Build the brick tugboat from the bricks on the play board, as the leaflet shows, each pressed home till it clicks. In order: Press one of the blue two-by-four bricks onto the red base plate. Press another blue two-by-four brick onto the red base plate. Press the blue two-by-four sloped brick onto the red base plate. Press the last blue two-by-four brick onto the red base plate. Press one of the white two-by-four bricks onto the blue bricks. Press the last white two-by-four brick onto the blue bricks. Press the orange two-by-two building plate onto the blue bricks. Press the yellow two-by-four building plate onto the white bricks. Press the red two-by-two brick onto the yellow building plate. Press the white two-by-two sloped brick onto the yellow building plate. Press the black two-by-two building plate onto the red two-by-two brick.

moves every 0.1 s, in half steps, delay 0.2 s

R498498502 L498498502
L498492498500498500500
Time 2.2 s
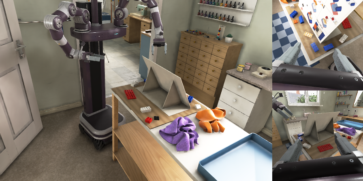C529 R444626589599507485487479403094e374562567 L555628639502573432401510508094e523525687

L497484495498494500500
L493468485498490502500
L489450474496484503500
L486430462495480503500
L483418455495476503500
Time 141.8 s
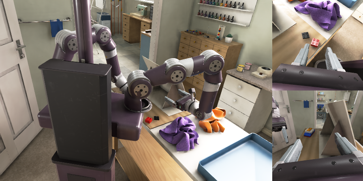C529 R561643498448507585582479553094e583570448 L518662490566567467455499410048e458558492

L528516488499510496500
L511508496500504498500
L502502498
hold
hold
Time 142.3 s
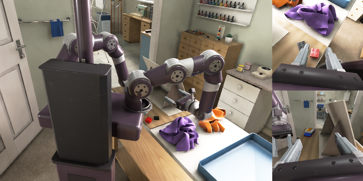C529 R561643498447507585582479553094e583570448 L528666486564564458445499416048e466567493

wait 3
L498496498
hold
L498498498
hold
hold
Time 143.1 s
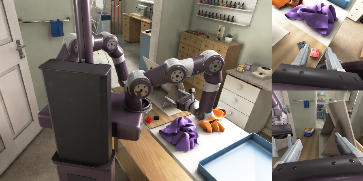C529 R561643498447507585582479553094e583570448 L528666486564564458445500416048e466567493

L502510498
L504522497
L507536496
L511546496502500498500
L511546494
L509536492
L505522495
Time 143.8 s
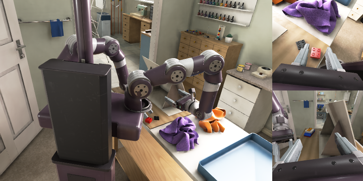C529 R561643498447507585582479553094e583570448 L530673486564564458445500416048e469574494

L501514496
L500506498
hold
hold
L498498498500500500460
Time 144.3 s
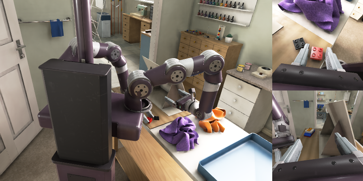C529 R561643498447507585582479553094e583570448 L531680485564564458445500416048e471580494

L498498498500500500460
L498498498500500500460
hold
hold
hold
L500490500
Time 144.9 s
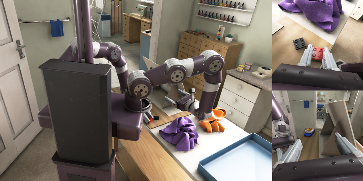C529 R561643498447507585582479553094e583570448 L531680485564564458445500416031e471580494

L498480500
L495464505500498500500
L493452516500494500500
L487444535500488500500
L480448553500482500500
L472458575500478500500
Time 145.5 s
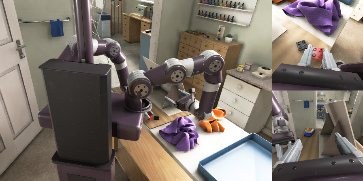C529 R561643498447507585582479553094e583570448 L531673486565564460447500415031e469574493

L465470591500474500500
L461480602500472500500
L462486604500470500500
L462490604500470500500
L460490604500470500500
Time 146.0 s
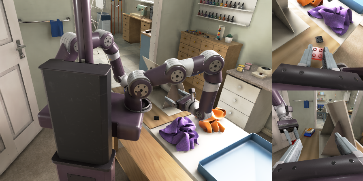C529 R561643498447507585582479553094e583571448 L523663507572564474466500406031e459566500

L460490606500468502500
L460488606502468502500
L458488606502468500500
L458490604500470500500
L458494606500470500500
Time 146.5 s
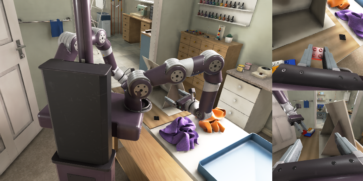C529 R561643498447507585582479553094e583571448 L513661534576564494492500400031e449565508

L459498602502470502500
L463506589502472500500
L469512571502476500500
L479516547502482500500
L486514529502488500500
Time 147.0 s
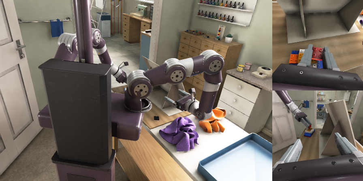C529 R561643499447507585582479553094e583571448 L503660561576564513518500402031e442568515

L492508512
L496502503500498500500
hold
hold
L498502500
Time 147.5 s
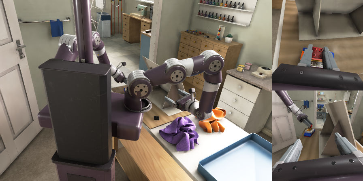C529 R561643498447507585582479553094e583571448 L500663568574564521527500404031e441572518

L496504501
L496508501
L498508500
L498508498
L497504496
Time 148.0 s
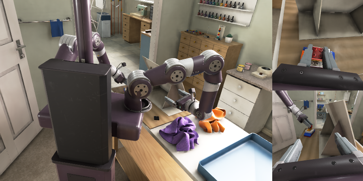C529 R561643498447507585582479553094e583571448 L500665569574564520526500404031e441573518

L500502498
L500500500498500500500
L498500500
L494500501
L494500499
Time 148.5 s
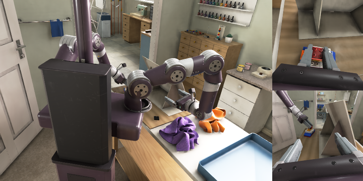C529 R561643498447507585582479553094e583571448 L500666569574564520526499404031e441574519

L495500497
hold
L499500496
L500506498
L500510498500500502500
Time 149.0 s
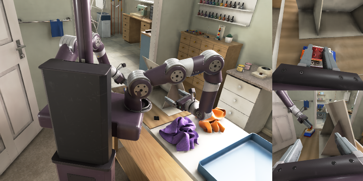C529 R561643499447507585582479553094e583571448 L500666569574564520527499404031e441574519

L500516498
L500520498
L500518498498500502500
L500520498
hold
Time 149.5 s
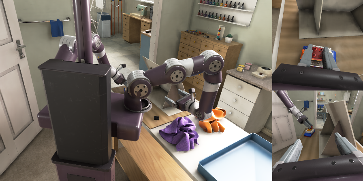C529 R561642498447507585582479553094e584571448 L500667569574564521527500404031e441575519

hold
L500510498498500502500
L500500498500500500500
L500498498
L500498500500500500510
L500498500500500500509
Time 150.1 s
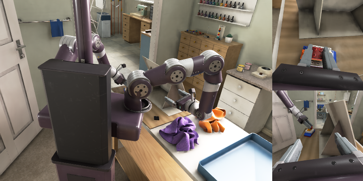C529 R561643498447507585582479553094e584571448 L500667569574564521527500404031e441575519

L498498498
hold
L498496498
L496490499
L491480498
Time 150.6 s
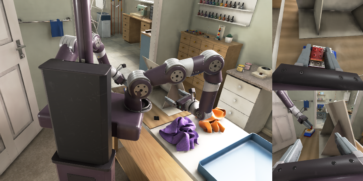C529 R561643498447507585582479553094e583570448 L500667569574564521527500404040e441575519

L482466493
L476454491500500500540
L465442489500500502540
L457432488498500502540
L450428486498500502500
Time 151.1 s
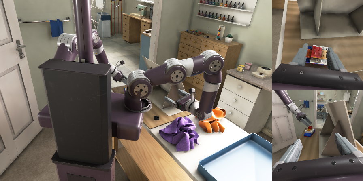C529 R561643498447507585582479553094e583571448 L496659568574564521527500404070e439569517

L448428484499500504500
L452436485
L459446488496502503500
L470462492496502503500
L478474494
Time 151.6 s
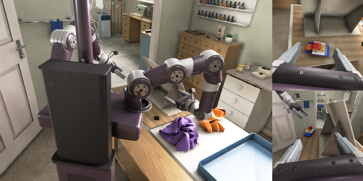C529 R561643498447507585582479553094e583571448 L484642564572566521528501404094e431552510

hold
L495494497
hold
L498498498
R499496496502500498500
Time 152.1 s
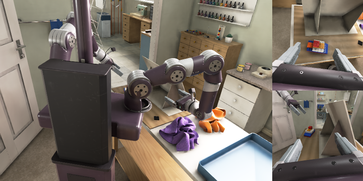C529 R561643498447507585582479553094e583571448 L480638563571567520527500404094e428548507

R509482482506500489500
R518466466514498479500
R525456454519498472500
R529452449520496467500
R530448447522496465500
R529448449522496467500
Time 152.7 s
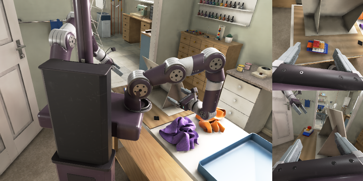C529 R565637493448507585578464551094e582566442 L480638563571567520527500404094e428548507

R527452452520496469500
R522460459517496474500
R513474475511498484500
hold
hold
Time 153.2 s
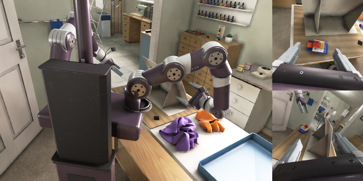C529 R573625480447507585562435544094e578557433 L480638563571567520527500404094e428548508

hold
hold
hold
R502502502500502498500
R515510511498508490500
R532520526495514483500
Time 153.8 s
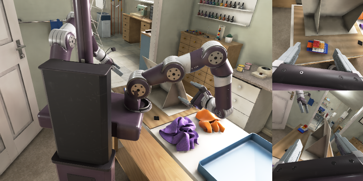C529 R573624479447507585560433543094e577557432 L480638563571567520527500404094e428548508

R553530538491522473500
R577538548487528464500
R600544553483536455500
R623546553477544447500
R642544545473550446500
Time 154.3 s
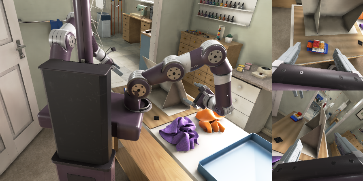C529 R584630487462520590553425539094e577556436 L480638563571567520527500404094e428548508

R658538534467554445500
R665532518459560449500
R657522499454564456500
R639514480450566465500
R609510464449566480500
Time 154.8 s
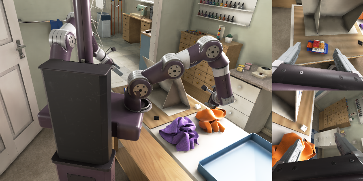C529 R622642498517549585533415542094e576554445 L480638563571567520527500404094e428548507

R571512455448564496500
R528514456453558511500
R489518467462554526500
R469518488479550537500
R460520512494548542500
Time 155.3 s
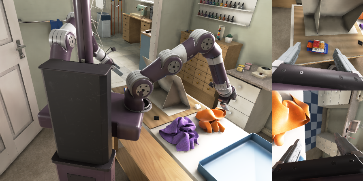C529 R647647490559573536550433555094e571550457 L480638563571567520527500404094e428548507

R452518536507542545500
R439512561518532547500
R427506584526522548500
R422494599532512547500
R423482605535506544500
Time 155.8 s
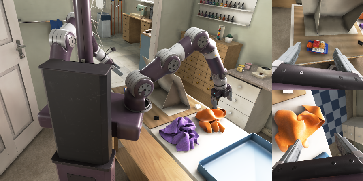C529 R636652496535592515587462530094e569552466 L480638564571567520527500404094e428548507

R429470604536502540500
R436462598536498536500
R444460587535496530500
R455462570529496523500
R467468551524496516500
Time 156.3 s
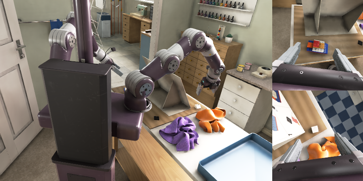C529 R618648523502591540598490518094e567554472 L480638564571567520527500404094e428548507

R476474533516496511500
R487486515509498506500
hold
hold
hold
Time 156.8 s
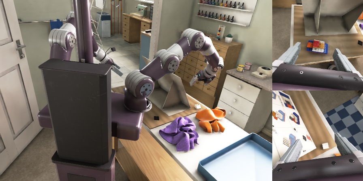C529 R610641535489582556598500520094e567554474 L480638563571567520527500404094e428548507

hold
R501506494502498500460 L488500492
R506516489502498500460 L477504486
R513532481504498501462 L460508475
R516548476506496501500 L446512466
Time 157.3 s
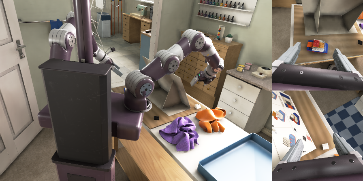C529 R611642535488582556598500521070e568555473 L479638563571567520527500404094e427547507

R521562473508496500500 L432516456
R523572471508496500500 L421520453
R518570476508496500500 L416520449
R511560485506496501500 L416520449
R507544493 L425518454
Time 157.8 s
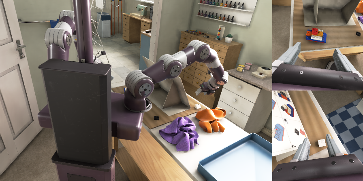C529 R616657529485578560597500524047e575566471 L463642553571567520527500404094e420546504

R502530498502500500500 L437518460
R500514498 L453514471
L467508480
L484502489
hold
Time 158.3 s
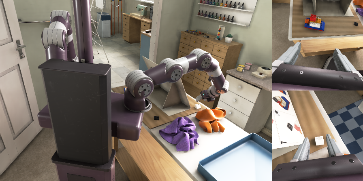C529 R618666527483577562597500526047e580576470 L447646543571567520527500404094e409546502

hold
hold
R498508502
R497520505
R497538507
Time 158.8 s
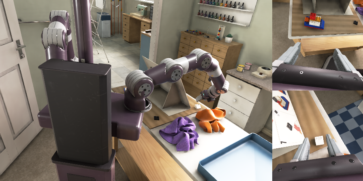C529 R618667527483577562597500526047e580576470 L446647543571568520527500404094e408546502

R498546511
R496546511
R496536509
R495522505
R496512503502502498500
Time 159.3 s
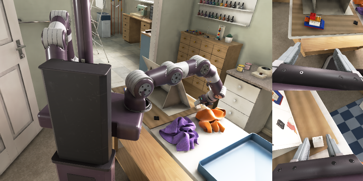C529 R617678530483577562597501526047e581585472 L446647543571568520527500404094e408546502

hold
hold
hold
R498498498500500500460
R498498498500500500460
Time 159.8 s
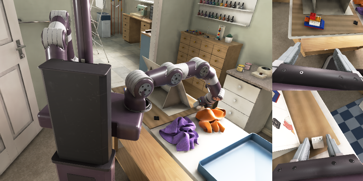C529 R617680531484576563597500525047e581588473 L446647543571568520527500404094e408546502

R498498498500500500460
R500498498500500500490
R500498498500500500490
R498496498500500500490
hold
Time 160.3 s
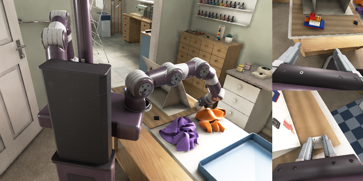C529 R617681531484577562597500525030e581588473 L446647543571568520527500404094e408546502

hold
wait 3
R498490498
R498478498
R494460501
R488442502
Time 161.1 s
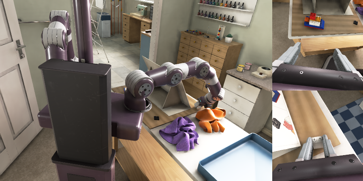C529 R617680531484577562597500525030e581588473 L446647543571568520527500404094e408546502

R477426507502502502500
R466412513504504501500
R453406520507504503500
R445406523507504503500
R440410524509506502500
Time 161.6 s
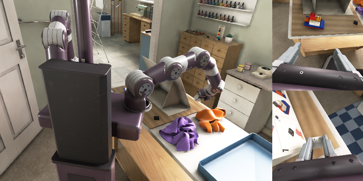C529 R613665533486575564597499523030e577572473 L446647543571568520527500404094e408546502

R436410525509506502500
R436412525509506502500
R434412527507506503500
R432414528507506503500
R430414526507506503500
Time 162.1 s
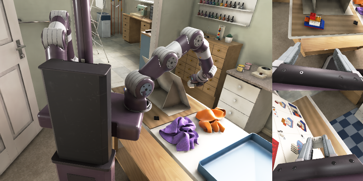C529 R599642539489571570599499517030e564551473 L446647543571568520527500404094e408546502

R429416524506506501500
R427418523504506501500
R423424522500506502500
R418436517496504501500
R411450512492500500500
